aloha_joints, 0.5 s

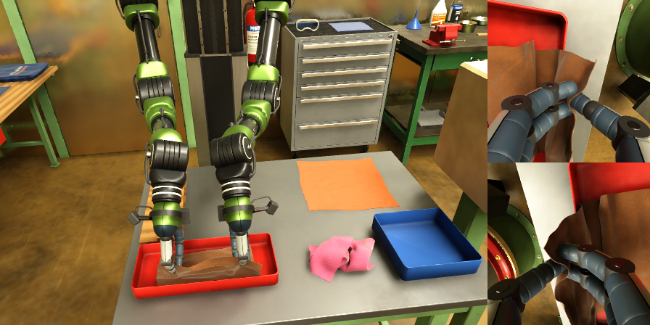R joints -17 46 48 -18 -43 -157, 819 -29 955, 24 0 -97, -97 -3 -24, 0, tips 0 -9 144, 12 0 145, -12 0 145. L joints -11 41 59 -19 -53 -155, 801 120 955, 18 3 -98, 97 15 18, 0, tips 0 8 144, 12 0 145, -12 1 146. Torso joints 658. Base. Camera 1353 162 1560, -84 -4 -54, -3 100 -4
[-0.192, 0.716, 1.031, -0.336, -0.920, -2.710, 0.00, 0.000, 0.008, 0.144, 0.012, 0.000, 0.145, -0.012, 0.001, 0.146, -0.298, 0.809, 0.842, -0.323, -0.754, -2.743, 0.00, 0.000, -0.009, 0.144, 0.012, 0.000, 0.145, -0.012, 0.000, 0.145, 0.658, 0.000, 0.000, 0.000]

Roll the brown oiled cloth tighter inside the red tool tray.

[-0.209, 0.653, 1.249, -0.315, -1.084, -2.754, 0.00, 0.000, -0.011, 0.133, 0.012, 0.014, 0.138, -0.012, 0.016, 0.137, -0.303, 0.726, 1.107, -0.274, -0.955, -2.817, 0.00, 0.000, 0.010, 0.133, 0.012, -0.015, 0.137, -0.012, -0.015, 0.137, 0.658, 0.000, 0.000, 0.000]
